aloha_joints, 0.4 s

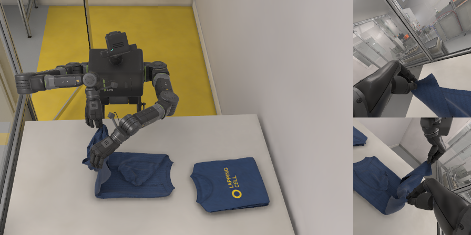R joints 134 36 -85 120 85 -91 80, 443 -80 1051, 6 0 -100, 100 7 7, 0, tips 15 46 125, 23 51 126, 7 45 124, -13 47 122, -28 49 109. L joints 115 7 -76 49 104 -54 -14, 681 -84 1096, 21 -31 -93, -52 77 -38, 0, tips 14 -39 126, 21 -54 127, 1 -53 127, -13 -47 122, -28 -49 109. Torso joints 169. Base. Camera 1600 71 2465, -64 12 -76, 9 99 8
[2.015, 0.126, -1.320, 0.847, 1.819, -0.942, -0.253, 0.00, 0.014, -0.039, 0.126, 0.021, -0.054, 0.127, 0.001, -0.053, 0.127, -0.013, -0.047, 0.122, -0.028, -0.049, 0.109, 2.332, 0.631, -1.480, 2.088, 1.486, -1.586, 1.392, 0.00, 0.015, 0.046, 0.125, 0.023, 0.051, 0.126, 0.007, 0.045, 0.124, -0.013, 0.047, 0.122, -0.028, 0.049, 0.109, 0.169, 0.000, 0.000, 0.000]

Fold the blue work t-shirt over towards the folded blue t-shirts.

[1.982, 0.221, -1.314, 0.954, 1.800, -0.925, -0.234, 0.00, 0.019, -0.077, 0.106, 0.019, -0.031, 0.116, 0.005, -0.041, 0.120, -0.013, -0.047, 0.122, -0.028, -0.050, 0.109, 2.309, 0.571, -1.487, 2.077, 1.460, -1.569, 1.420, 0.00, 0.020, 0.081, 0.106, 0.018, 0.028, 0.116, 0.005, 0.039, 0.120, -0.013, 0.048, 0.122, -0.028, 0.050, 0.109, 0.169, 0.000, 0.000, 0.000]
